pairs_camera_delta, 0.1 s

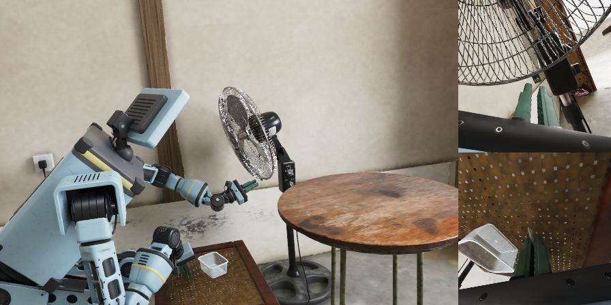R -156 444 1470, 26 75 60, -89 42 -14, 3. L 126 151 1943, 87 -42 25, 49 69 -53, 10. Camera 1176, -8 -97 -24

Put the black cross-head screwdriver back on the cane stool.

R: position x=+0 y=+2 z=+0 rotation rx=+0.1 ry=+0.0 rz=+0.0 grip=-3 | L: position x=+2 y=+0 z=+0 rotation rx=+0.0 ry=+0.0 rz=+0.1
